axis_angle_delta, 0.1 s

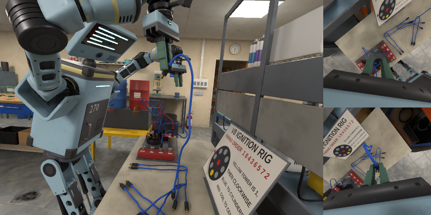R 488 -410 498, 17 -8 -98, -47 -88 -1, 13. L 543 122 443, 17 -21 -96, -76 -65 0, 21. Base. Camera 512 -855 455, -7 98 -16, 100 8 5

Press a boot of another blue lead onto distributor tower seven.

right position: 0.2 -1.4 3.9; rotation: -0.30 -0.60 0.74 5.4; gripper: 0.0
left position: 0.0 0.0 0.0
base: 0.0 0.0 0.0
